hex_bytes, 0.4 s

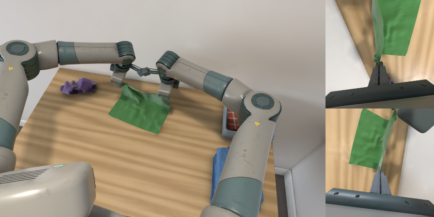R 41 846 667, 2 98 21, 25 -21 95, 2. L -183 859 749, -22 95 24, -27 17 -95, 2. Base. Camera 961, 2 81 58, 100 -2 0

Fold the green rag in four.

7FF6458D470082F886F9F8528FB8E89267C0872FF2800800800
